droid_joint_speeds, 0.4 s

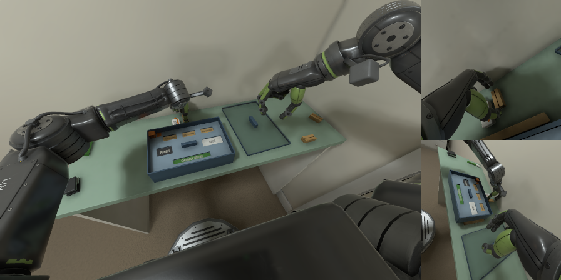R joints 127 86 -97 127 111 -75 -1, 342 -277 1001, 0 -1 -100, 70 71 -1, 35, tips 15 22 125, 24 72 125, 7 72 125, -10 40 66, -21 39 59. L joints 84 9 -89 79 45 -77 77, 591 -37 834, 7 0 -100, -100 -2 -7, 58, tips 15 -11 124, 23 -83 125, 6 -83 126, -10 -40 66, -21 -39 60. Torso joints 303. Base. Head -15 52. Camera 94 -22 1265, 59 -16 -79, -27 -96 0

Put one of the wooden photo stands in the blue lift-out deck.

[0.00, 0.00, 0.00, 0.00, 0.00, 0.00, 0.00, 0.63, 0.000, 0.000, 0.000, 0.000, 0.000, 0.000, 0.000, 0.000, 0.000, 0.000, 0.000, 0.000, 0.000, 0.000, 0.000, -0.07, -0.01, -0.03, -0.03, -0.06, 0.05, 0.02, 0.53, 0.000, -0.016, 0.000, 0.000, 0.018, 0.000, 0.000, 0.021, -0.002, 0.000, 0.000, 0.000, 0.000, 0.000, 0.000, 0.000, 0.000, 0.000, 0.000, 0.00, 0.00]
